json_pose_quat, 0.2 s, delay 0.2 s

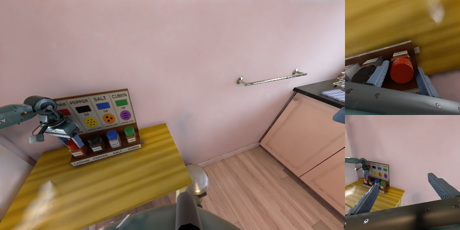R 300 -256 1369, 67 74 -7, 72 -63 28, 110. L 402 489 1022, 0 0 -100, 6 100 0, 60. Base. Camera 115 8 1449, 78 8 -62, 10 -100 0
{"right": {"position": [0.300, -0.256, 1.369], "rotation": [0.185, -0.621, -0.386, -0.656], "gripper": 0.110}, "left": {"position": [0.402, 0.489, 1.022], "rotation": [0.001, 0.028, 1.000, -0.001], "gripper": 0.060}, "base": [0.000, 0.000, 0.000]}

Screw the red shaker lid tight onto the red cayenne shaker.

{"left": {"position": [0.399, 0.487, 1.055], "rotation": [0.000, 0.027, 1.000, -0.001]}}
